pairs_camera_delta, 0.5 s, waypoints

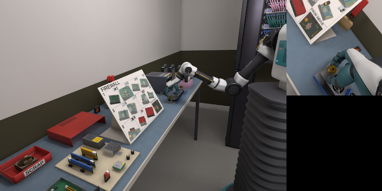R 204 2 1205, 7 93 35, -100 4 8, 34, tips 15 22 124, 24 71 126, 6 71 125, -10 39 65, -22 39 59. Base. Camera 479, -6 -94 -34

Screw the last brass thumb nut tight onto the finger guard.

position x=-1 y=+0 z=+0 rotation rx=-4.8 ry=-57.6 rz=-20.9 grip=-14 thumb thumb_x=+0 thumb_y=+8 thumb_z=+0 index index_x=+0 index_y=-5 index_z=-1 middle middle_x=+0 middle_y=-8 middle_z=+0 ring ring_x=+0 ring_y=+1 ring_z=+2 little little_x=+0 little_y=+0 little_z=+0 | base forward=+0 left=+0 turn_left=+0.0
